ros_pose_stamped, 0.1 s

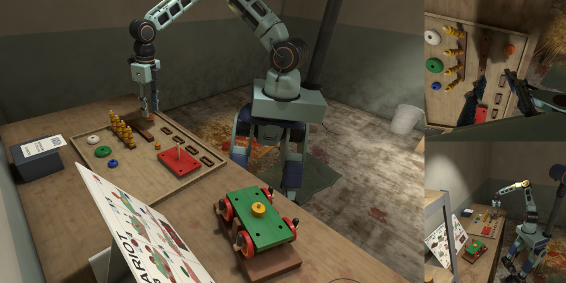R 135 -501 105, 1 -1 -100, -97 23 -1, 52. Base. Camera 935 -157 535, -82 -9 -56, -14 99 4
pose: {position: {x: 0.1346, y: -0.5010, z: 0.1050}, orientation: {x: 0.619, y: -0.786, z: 0.007, w: 0.001}}
gripper: {position: 0.0524}
base: {forward: 0.0000, left: 0.0000, turn_left: 0.000}

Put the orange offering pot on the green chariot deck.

pose: {position: {x: 0.0941, y: -0.5300, z: 0.0964}, orientation: {x: 0.583, y: -0.813, z: 0.006, w: 0.004}}
